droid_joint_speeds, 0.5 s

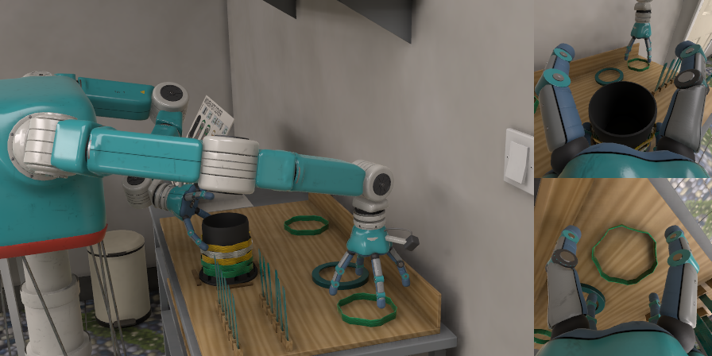R joints 74 53 -84 53 -82 73 24, 583 -413 890, 1 0 -100, -98 19 -1, 126, tips 0 -72 123, 72 0 123, 0 72 124, -72 0 123. L joints 85 13 -109 117 -18 -80 -109, 377 -118 977, 72 -67 -17, -40 -60 69, 126, tips 0 81 117, 78 0 119, 0 -85 116, -85 0 115. Torso joints 475. Base. Camera -1 -1533 1492, 31 91 -29, 94 -34 -4

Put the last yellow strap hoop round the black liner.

[0.00, 0.00, 0.00, 0.00, 0.00, 0.00, 0.00, 0.00, 0.000, 0.000, 0.000, 0.000, 0.000, 0.000, 0.000, 0.000, 0.000, 0.000, 0.000, 0.000, 0.01, 0.00, 0.01, 0.01, 0.01, 0.00, -0.01, 0.00, 0.000, 0.024, -0.016, 0.030, 0.000, -0.017, 0.000, -0.029, -0.017, -0.027, 0.000, -0.016, 0.000, 0.000, 0.000, 0.000]
